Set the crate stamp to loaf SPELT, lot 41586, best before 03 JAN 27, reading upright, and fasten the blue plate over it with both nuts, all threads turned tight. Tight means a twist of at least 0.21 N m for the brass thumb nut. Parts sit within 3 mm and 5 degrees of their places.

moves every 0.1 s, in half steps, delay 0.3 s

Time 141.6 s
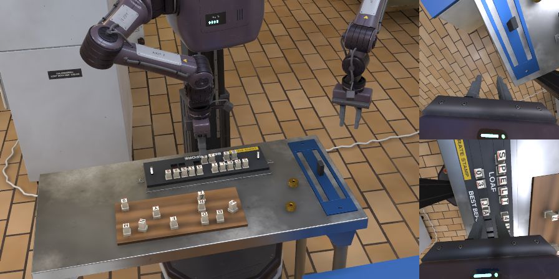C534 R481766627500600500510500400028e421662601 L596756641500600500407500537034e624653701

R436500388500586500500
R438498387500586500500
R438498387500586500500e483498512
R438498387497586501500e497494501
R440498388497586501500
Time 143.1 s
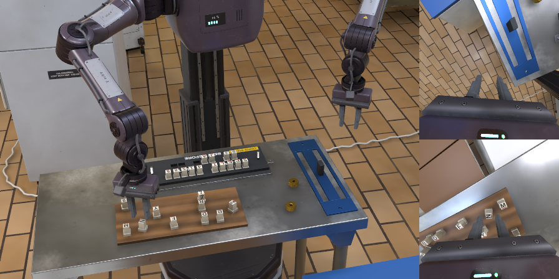C534 R442768555501600500402500522028e404663609 L596755640500600500407500537034e624653701

hold
hold
hold
R502498505
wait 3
R499508502500502500500
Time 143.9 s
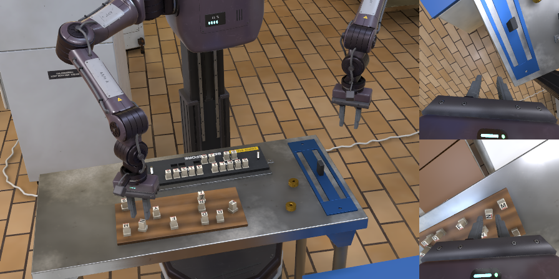C534 R442768555500600500402500521028e404663609 L596755640500600500407500537034e624653701

R499520502499504502500
R501530503
R499534502
R499526502
R499512502
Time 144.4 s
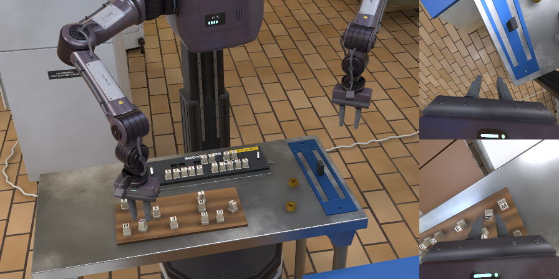C534 R442771555500600500403500523028e405664608 L596755640500600500407500537034e624653701

R501504503
hold
hold
R499498502500500500472
hold
